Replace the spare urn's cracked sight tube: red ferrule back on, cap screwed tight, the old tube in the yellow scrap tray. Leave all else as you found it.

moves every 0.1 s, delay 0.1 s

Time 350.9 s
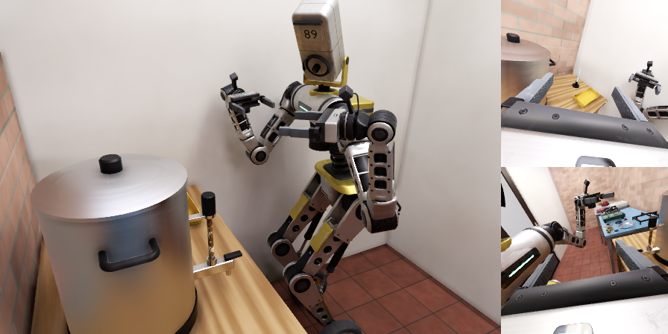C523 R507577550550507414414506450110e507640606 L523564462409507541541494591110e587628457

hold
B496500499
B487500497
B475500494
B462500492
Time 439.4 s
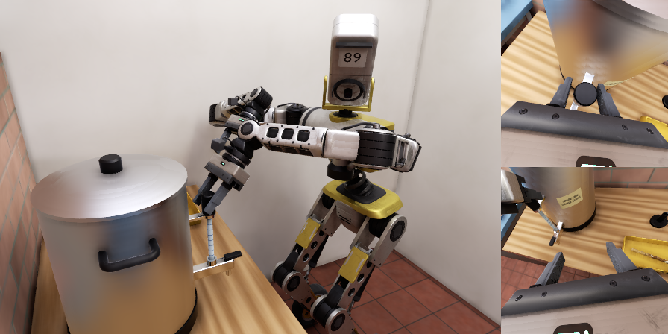C523 R481602503451567444425500566078e470593588 L470609435459571443419500559046e557566434

L509499497500448501500
L508501500500459500500
L505501501500477500476
L500501500500502500500
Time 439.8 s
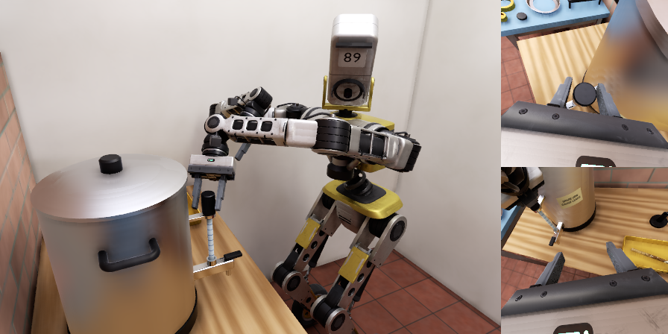C523 R481602503451567444425500566078e470593588 L473609434496570429400500505043e543569451

L495500500500524500500
L492500501500541500500
L491500503500552500500
L491501505501558500500
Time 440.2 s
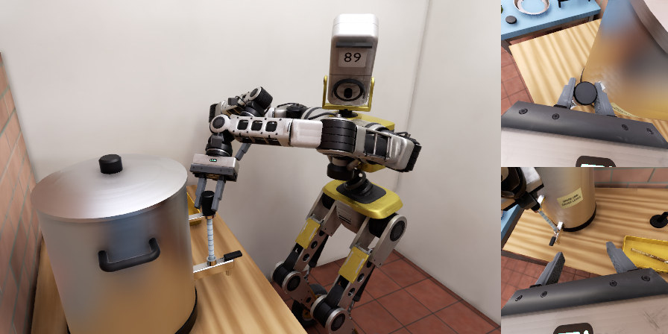C523 R481602503451567444425500566078e470593588 L471609435462571440415500553033e556566435

L492501507500557500500
L494500507500551500500e542511467
L496500508500546500500e533510477
L498500508500543500500e524514483
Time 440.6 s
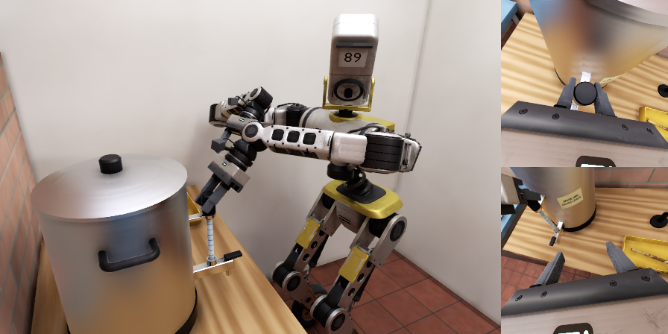C523 R481602503451567444425500566078e470593588 L469609438432571482475500597033e573570421

L499500507500540500500
L500500507500537500500
L500500507500537500500e495531495
L501500507500540500500e482539501
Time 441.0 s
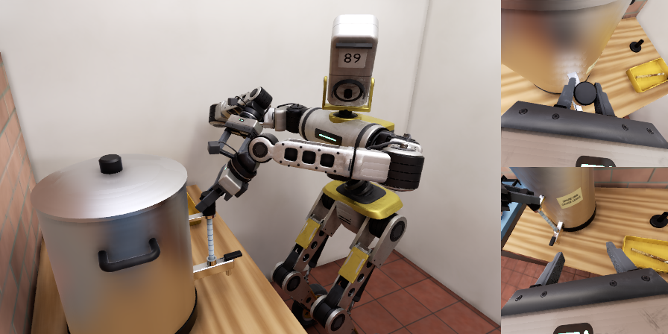C523 R481602503451567444425500566078e470593588 L469609441432571517524500597033e576580416

L502500507500542500500e471539510
L503500506500539500500e469524516
L503500504500532500513e470508519
L501500502500512501500
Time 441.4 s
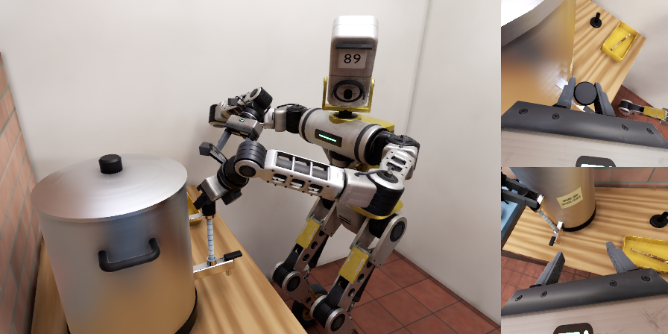C523 R481601503451567444425500566078e470593588 L470609443455571554576500564035e564591422

L498500499500489500500
L497500495500472500500
L496500494500463500500e527490485
L497500494500460500500
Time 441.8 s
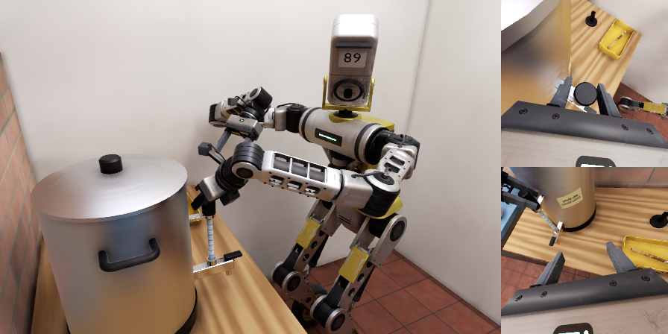C523 R481602503451567444425500566078e470593588 L469610442440571536552500585046e572590418

L498499494501459500500
L498499493501459501500
L499500493501459500500
L501500492500457500500e486476511
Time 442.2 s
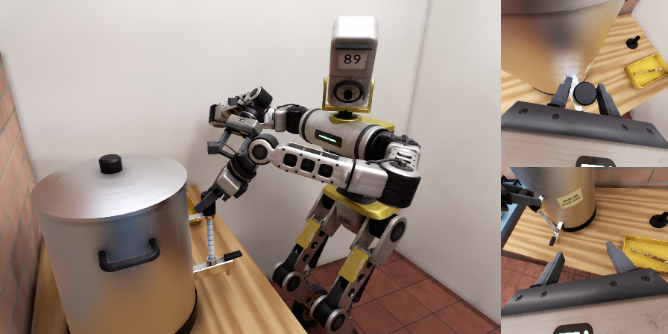C523 R481602503451567444425500566078e470594588 L468610439429571496495500600046e574581417

L502500492500455500500
L503500492500450500500
L505501491501444500500
L507499492500442501500
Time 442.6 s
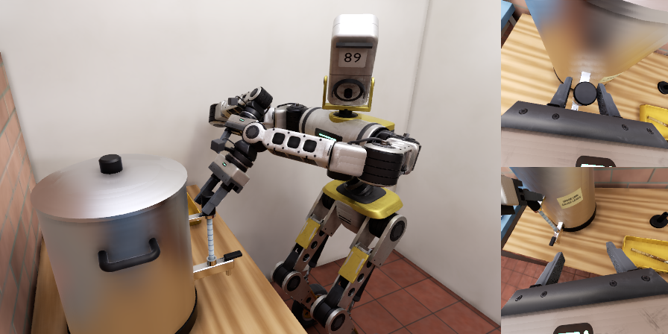C523 R481602503451567444425500566078e470593588 L470610435450571450430500571046e560574428

L509499495500443500500
L509500498500451500500
L508501500500462500500
L504500499500482500476
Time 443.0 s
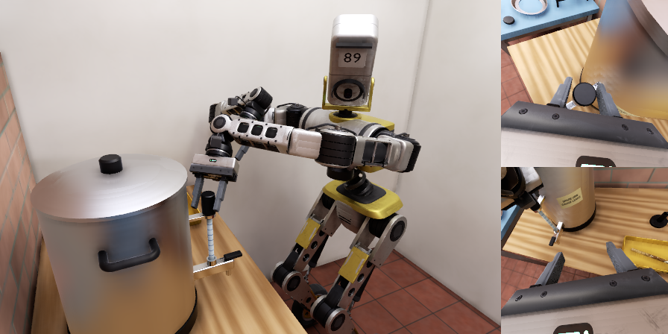C523 R481602503451567444425500566078e470593588 L473609434490570430401500513046e544574447

L499501500500506500500
L495501500500528500500
L492501501501544500500
L491501503501554500500
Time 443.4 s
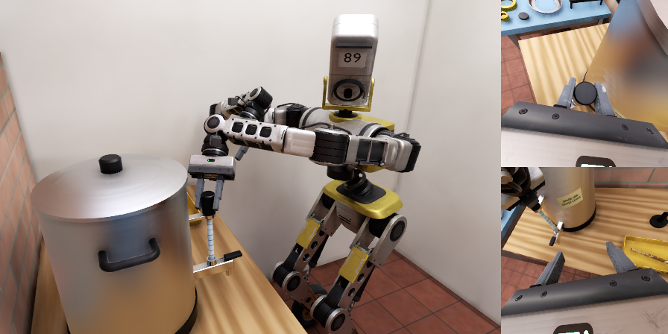C523 R481602503451567444425500566078e470593588 L472609434479571432404500529033e551573438

L491501506500558500500e550503452
L493501507500557500500
L495501508500552500500e541510470
L497501508500547500500e532511479
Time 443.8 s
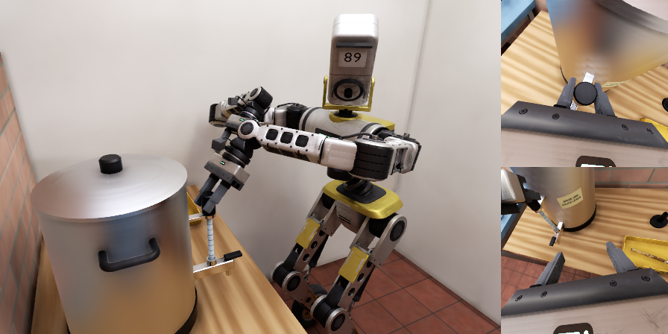C523 R481602503451567444425500566078e470593588 L469609437434571474464500593033e570576421

L498501508500543500500
L499501507500541500500
L500501507500540500500
L501501507500540500500
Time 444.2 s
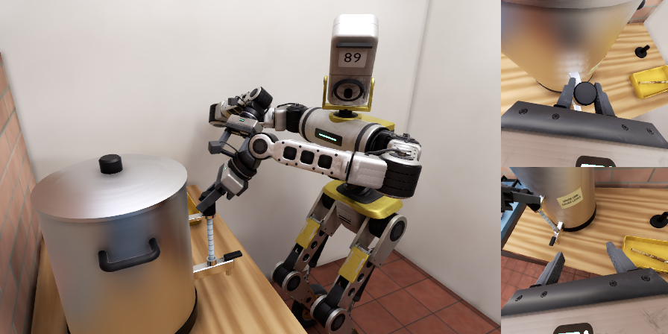C523 R481602503451567444425500566078e470593588 L469609441431571517524500597033e576582416

L502500507500541500500e479529507
L503500506500540500500e472526513
L503500505500536500500e470514518
L503500504500526501513
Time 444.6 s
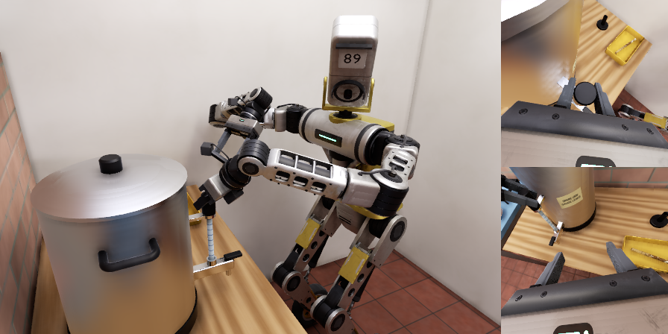C523 R481602503451567444425500566078e470593588 L470609443449571548568500573033e566591421

L500500501500503501500
L497500498500482500500
L497500494500468500500e527495484
L496500493500461500500e529487485
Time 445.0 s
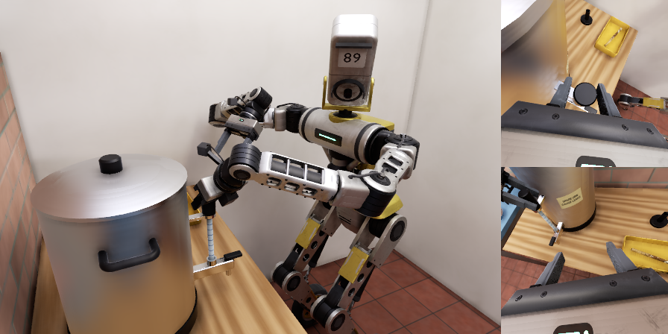C523 R481602503451567444425500566078e470594588 L470610443447571546565500576046e570591418

L497500494501459500500
L498498494501460501500
L499501493501460500500
L499500492500458500500e491475509
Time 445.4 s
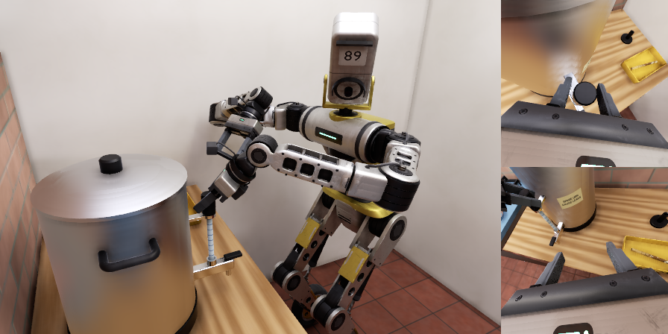C523 R481602503451567444425500566078e470593589 L468610439430571503505500600046e575583416

L501500492500455500500
L502499492500453500500
L504499492501448500500
L506500492500443501500
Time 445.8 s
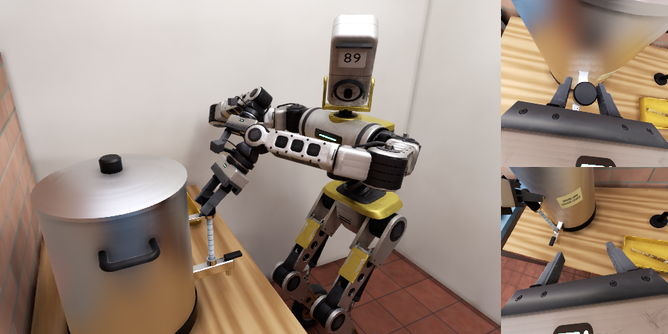C523 R481602503451567444425500566078e470593588 L469610436444571457440500580046e563575425

L508500493500442501500
L510499496500445500500
L509500498500455499500
L507501500500467500500
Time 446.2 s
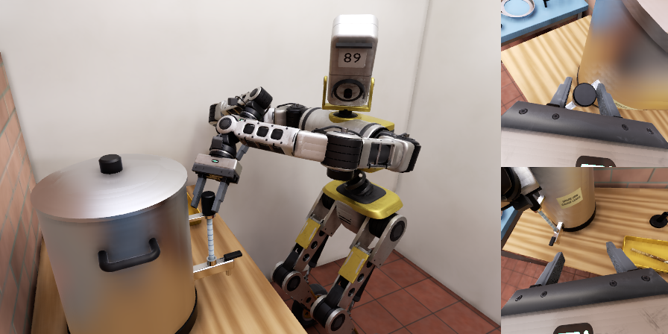C523 R481602503451567444425500566078e470593588 L473609434490570430401500514046e545574445

L504501500500482500500
hold
hold
L498501500500511500476
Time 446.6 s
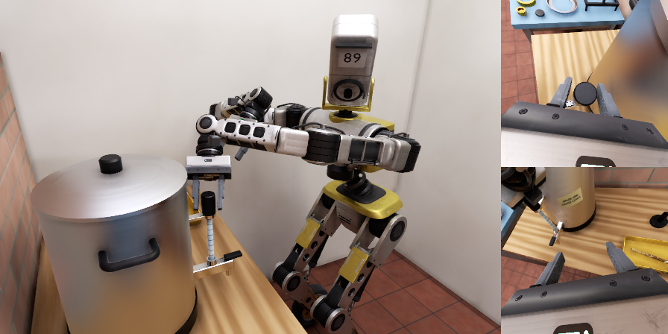C523 R481602503451567444425500566078e470593588 L474609434501570429400500498046e542575451

L495500500500524500500
L493499500501538500500
L491500502501549500500
L491500504501556500500
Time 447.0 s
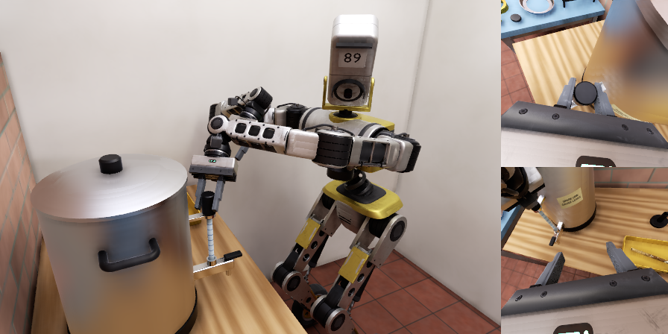C523 R481602503451567444425500566078e470593588 L472610435473571435408500539033e553574435

L492500507501558500500e550507455
L494500508500555500500e545509465
L496500508500550500500e537509475
L497500508500546500500
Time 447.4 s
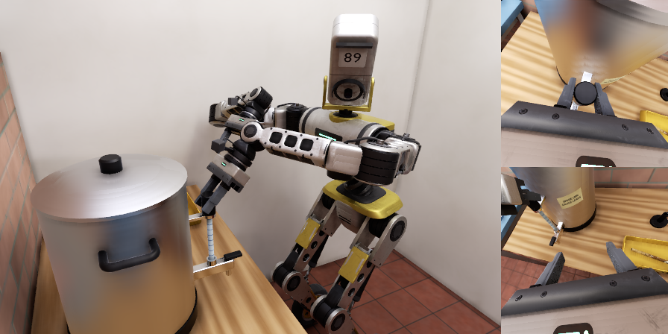C523 R481602503451567444425500566078e470593588 L469610438434571475465500594033e572577419

L499499508500542500500
L500499507500540500500
L501499507500539500500
L502499507500540500500e485526504
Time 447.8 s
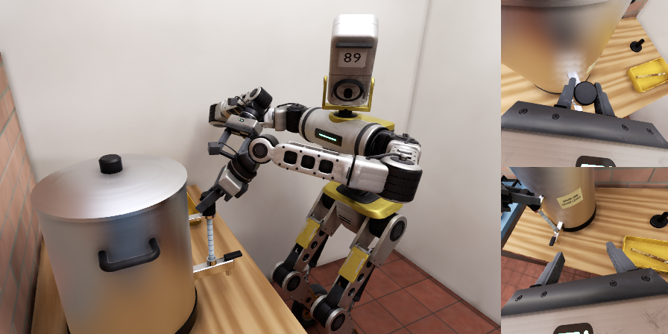C523 R481602503451567444425500566078e470593588 L469610441433571523532500595033e575584416

L503499507500541500500e474527511
L503499506500538500500e467516517
L503499504500531500513e469506519
L501499502500512500500e488500508
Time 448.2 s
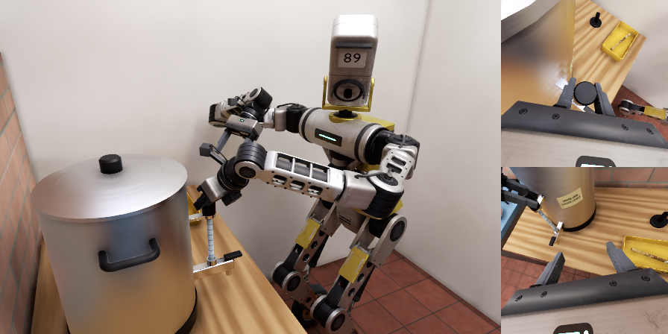C523 R481602503451567444425500566078e470593588 L470610443452571552573500568033e564592422

L498500499500489500500
L497501495500472500500
L496501494500463500500e530492484
L496499494500459500500
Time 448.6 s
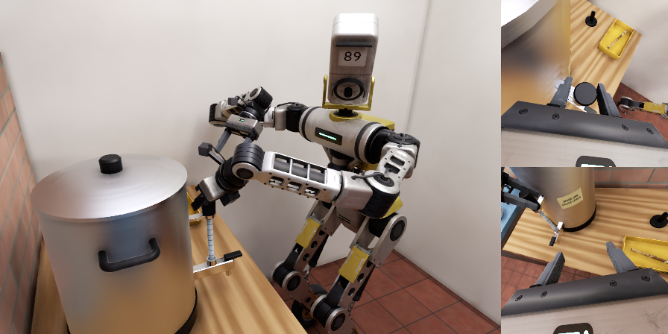C523 R481602503451567444425500566078e470593588 L469610442440571536552500585046e571591417

L498499494501459500500
L499499493501460500500
L499500493501459500500e496478505
L500500492500457500500e485478511
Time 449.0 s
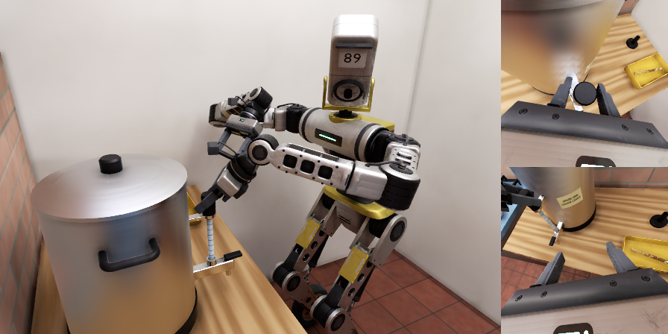C523 R481602503451567444425500566078e470593588 L468610439429571502503500600046e574582417

R500500500 L502500492500455500500e476480517
L503500491500450500500e465483526
L505500491500444500500e455484537
L507499493500442500500
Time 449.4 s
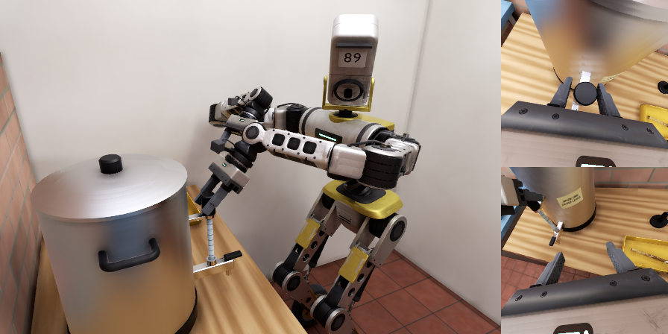C523 R481602503451567444425500566078e470593588 L470610435450571450430500571046e560574428

L509499495500443501500
L510501497500451500500
L508502499500462500500e471501542
L504500500500482500476e487496523
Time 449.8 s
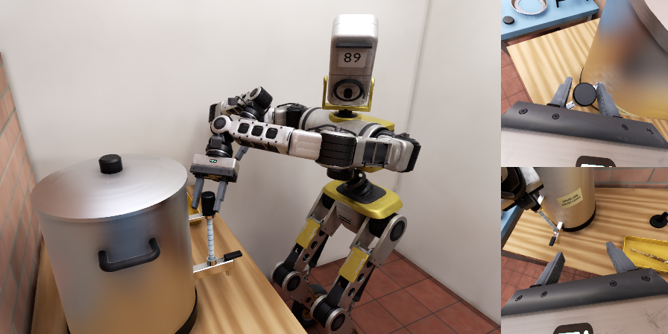C523 R481602503451567444425500566078e470593588 L473610434491571430401500513046e544574447

L499499501500506500500
L495500500500528500500
L492500502501544500500
L491500504501553500500
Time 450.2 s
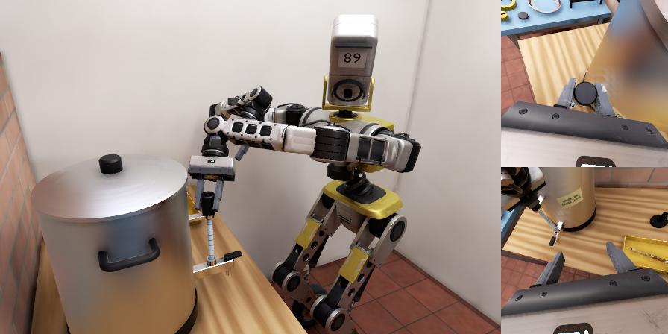C523 R481602503451567444425500566078e470593588 L472610434479570432405500530033e551571438

L491500506500558500500
L493500508500557500500
L495500508500551500500e540510470
L497500508500547500500e532509479
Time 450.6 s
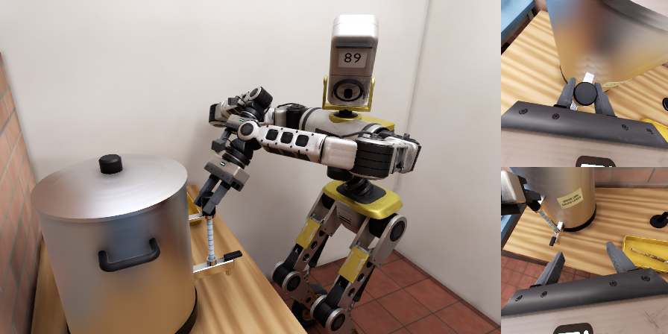C523 R481602503451567444425500566078e470593588 L469610437436571469456500590033e570575421

L498500508500543500500
L500500507500540500500
L501500507500538500500
L501500507500539500500e491526500
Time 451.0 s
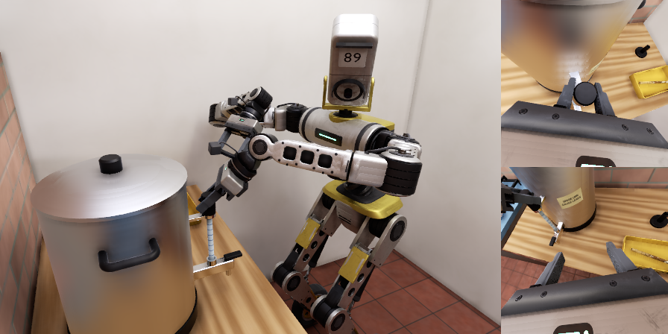C523 R481602503451567444425500566078e470593588 L469610441431571516523500597033e576581416

L502499507500541500500e480534506
L503499506500541500500e468532514
L504500505500536500500e468517518
L503500503500526501513
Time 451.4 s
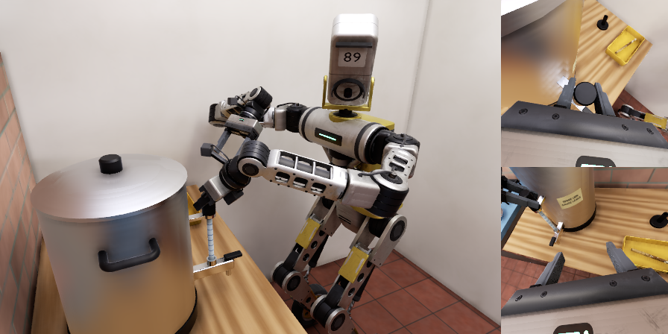C523 R481602503451567444425500566078e470593588 L470610443451571551572500569033e565593421

L500500500500503501500
L497500498500482500500
L497500495500467499500
L496500494500459500500
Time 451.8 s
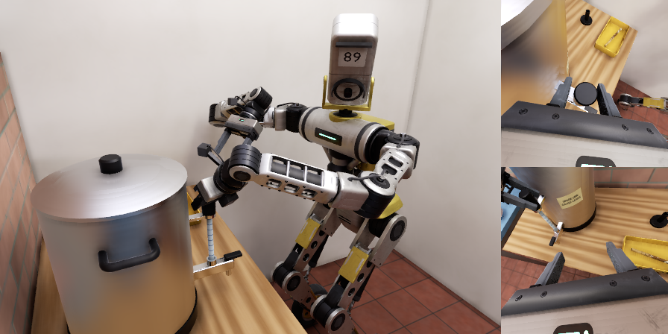C523 R481602503451567444425500566078e470593588 L469610442444571542559500581046e569593419

L497499493500457501500
L498499493501458501500
L499500493501459500500e497489502
L500500492501457500500
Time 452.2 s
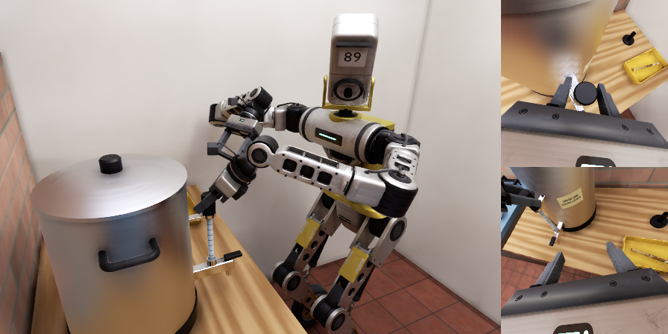C523 R481602503451567444425500566078e470593588 L469610439429571501502500600046e574588416

L501500492500453500500
L503500491500450500500
L504500491500445500500
L507499491500442500500
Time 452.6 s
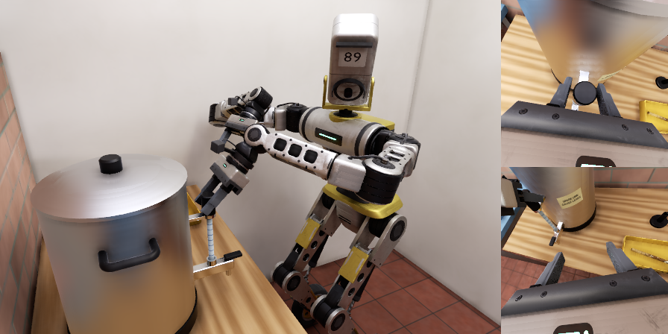C523 R481602503451567444425500566078e470593588 L469610436442571460443500582046e561582425

L509499494500443500500
L509500497500448500500e461489550
L508501499500458500500e469486547
L505499500500474500476e483488532
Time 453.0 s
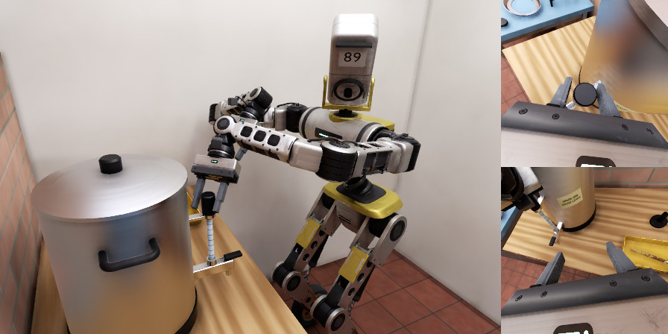C523 R481602503451567444425500566078e470593588 L473610434492571430401500511046e544578446

L501499500500498500500e501492503
L496501500500520500500
L493501501500536500500
L492501502500546500500
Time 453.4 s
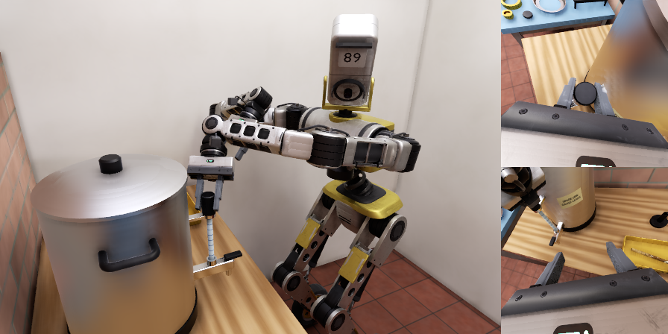C523 R481602503451567444425500566078e470593588 L473610434484570431402500522033e548575440

L491501504500552500500
L492501506500555500500
L494501508500554500500
L496501508500552500500e539511473
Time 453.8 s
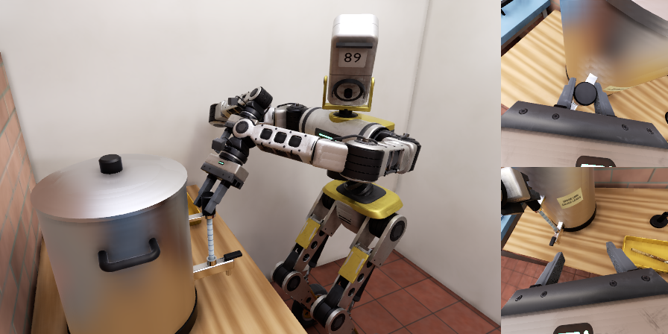C523 R481602503451567444425500566078e470593588 L469610436441571461445500583033e567578422

L497501508500547500500e529509482
L499501508500542500500
L500501507500540500500
L501501507500540500500
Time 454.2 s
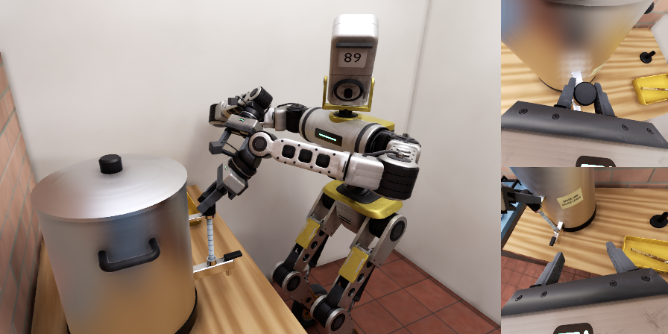C523 R481602503451567444425500566078e470593588 L468610440429571506508500600033e576583416

L502500507500540500500
L503500506500537500500
L503500505500532500500
L503500504500528501500
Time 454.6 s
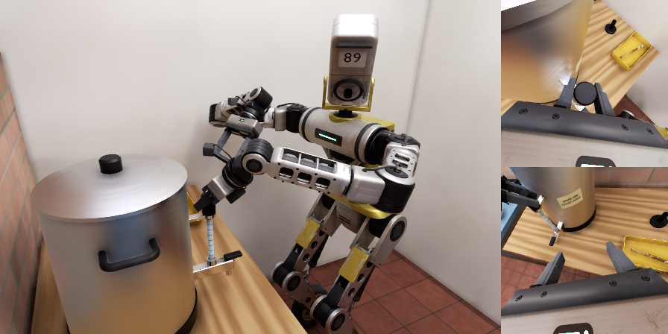C523 R481602503451567444425500566078e470593588 L469610443444571543561500580034e570589418

L503500503500524501500
L503500502500519500500
L502500501500514500500
L502501501500508500500
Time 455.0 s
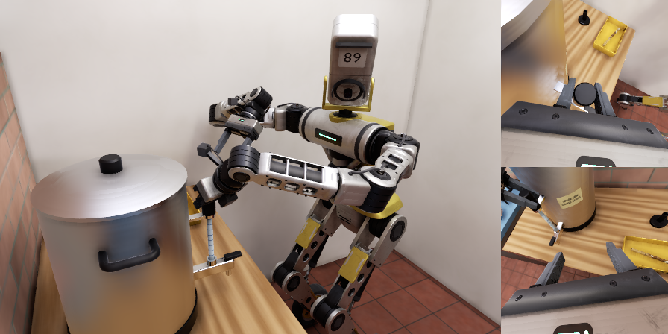C523 R481602503451567444425500566078e470593588 L470610444457570556579500561033e563589422

hold
hold
L501501500500502500519
hold
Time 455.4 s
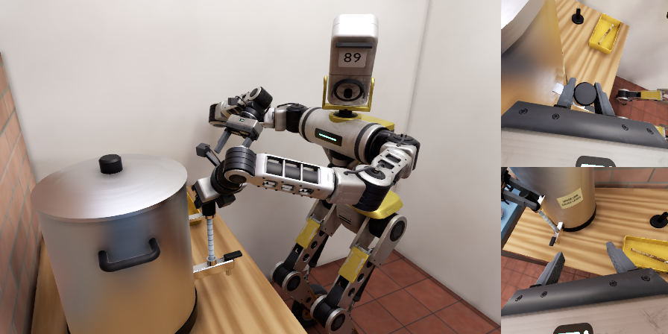C523 R481602503451567444425500566078e470593588 L471610444458570557580500560052e563590423

L500500500500502500500
hold
L501496498500501500507
L508487490500500500500
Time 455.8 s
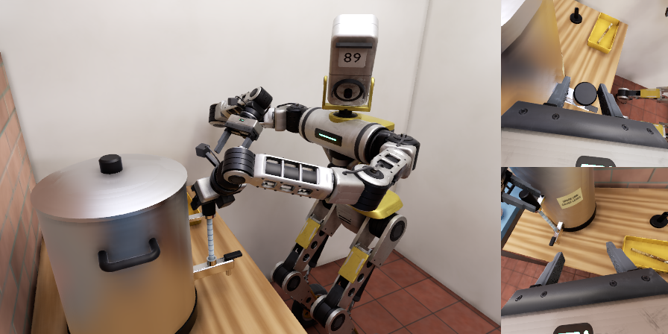C523 R481602503451567444425500566078e470593588 L471610443459570558581500558059e562589423

L514479483500499500508
L517479483500496500500
L517484488500493500507
L519488493500489500500
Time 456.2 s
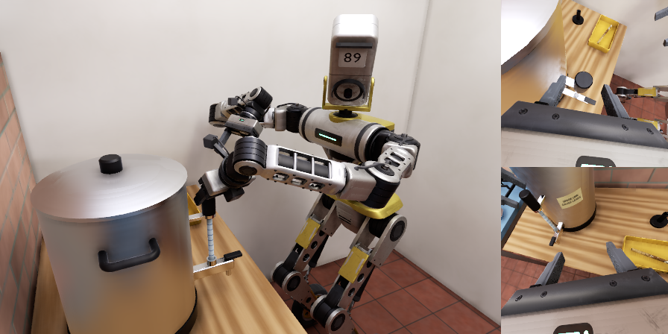C523 R481602503451567444425500566078e470593588 L478601437454570554576500565074e569586419

L522491496500486501507
L524494499500484501500
L523496500501484500508
L522496501501484500500
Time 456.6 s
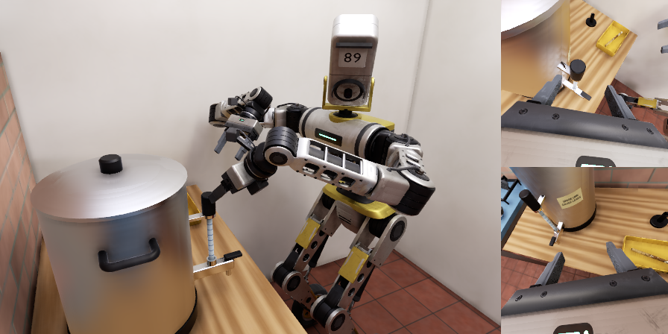C523 R481602503451567444425500566078e470593588 L487599436443570544562501579089e585586412

L521496501501485501507
L521497501501485501500
L521497501501485500508
L521497501500485500500
